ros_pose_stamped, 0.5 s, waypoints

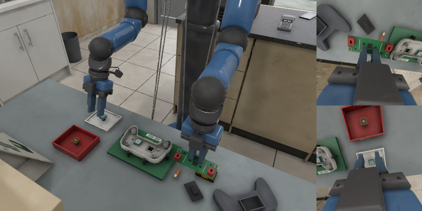R 508 -134 932, 35 -1 -94, -2 -100 0, 34. L 528 265 948, 0 0 -100, 0 -100 0, 17. Base. Camera 934 371 1472, -67 -38 -64, -50 87 0
right_pose: {position: {x: 0.5085, y: -0.1337, z: 0.9320}, orientation: {x: 0.984, y: -0.011, z: 0.177, w: 0.001}}
right_gripper: {position: 0.0337}
left_pose: {position: {x: 0.5279, y: 0.2646, z: 0.9481}, orientation: {x: 1.000, y: 0.001, z: 0.000, w: 0.001}}
left_gripper: {position: 0.0167}
base: {forward: 0.0000, left: 0.0000, turn_left: 0.000}

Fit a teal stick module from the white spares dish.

right_pose: {position: {x: 0.4926, y: -0.1342, z: 0.9224}, orientation: {x: 0.984, y: -0.011, z: 0.175, w: 0.001}}
left_pose: {position: {x: 0.5290, y: 0.2651, z: 0.9477}, orientation: {x: 1.000, y: 0.001, z: 0.000, w: 0.001}}
left_gripper: {position: 0.0000}
base: {forward: 0.0000, left: -0.0001, turn_left: 0.000}
